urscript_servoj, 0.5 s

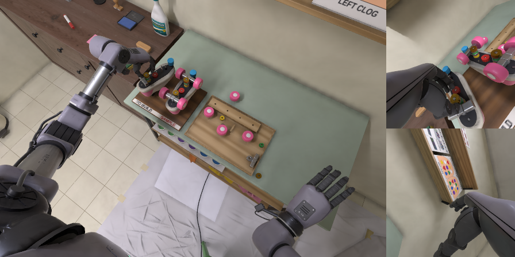R joints -26 0 136 123 21 -151, 444 -255 299, 75 -49 -44, 58 16 80, 96, tips 15 -12 123, 26 105 124, 5 106 125, -16 106 122, -40 102 103. L joints 15 39 85 51 -67 -21, 541 491 181, 0 0 -100, -96 28 0, 33, tips 15 -23 124, 23 -71 125, 5 -72 125, -11 -40 66, -27 -37 60. Torso joints 602. Base. Head 33 69. Camera 207 30 869, 30 20 -93, 54 -84 0
servoj([-0.4612, 0.0073, 2.3732, 2.1547, 0.3654, -2.6358]) # right
rq_move(0) # right
set_thumb([0.015, -0.012, 0.123]) # right
set_index([0.026, 0.105, 0.124]) # right
set_middle([0.005, 0.106, 0.125]) # right
set_ring([-0.016, 0.106, 0.122]) # right
set_little([-0.040, 0.102, 0.103]) # right
servoj([0.2655, 0.6750, 1.4836, 0.8831, -1.1614, -0.3613]) # left
rq_move(166) # left
set_thumb([0.015, -0.023, 0.124]) # left
set_index([0.023, -0.071, 0.125]) # left
set_middle([0.005, -0.072, 0.125]) # left
set_ring([-0.011, -0.040, 0.066]) # left
set_little([-0.027, -0.037, 0.060]) # left
set_torso([0.602])
set_base([0.000, 0.000, 0.0000])
set_head([0.5745, 1.2011])

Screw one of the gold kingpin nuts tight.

servoj([-0.4611, 0.0062, 2.3730, 2.1533, 0.3646, -2.6355]) # right
servoj([0.2104, 0.5593, 1.5883, 0.3939, -1.1715, 0.2826]) # left
rq_move(175) # left
set_thumb([0.015, -0.025, 0.124]) # left
set_index([0.023, -0.070, 0.125]) # left
set_middle([0.005, -0.070, 0.125]) # left
set_little([-0.027, -0.038, 0.059]) # left
set_head([0.5719, 1.2002])
